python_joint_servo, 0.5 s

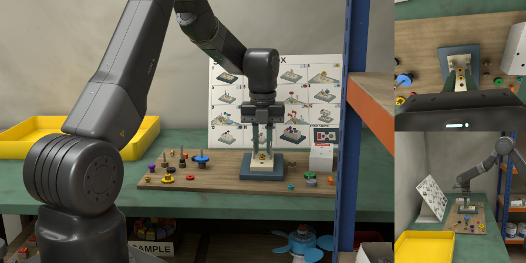R joints -7 50 70 0 60 -22, 648 7 68, 0 0 -100, 49 -87 0, 21. Torso joints 440. Base. Camera -322 -582 467, 73 61 -30, 63 -77 -4
arm.servo_j([-0.123, 0.870, 1.223, -0.001, 1.051, -0.384])
arm.gripper.move(0.021)
torso.move(0.440)
base.move(0.000, 0.000, 0.000)

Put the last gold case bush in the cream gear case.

arm.servo_j([-0.165, 0.713, 1.255, -0.001, 1.174, -0.350])
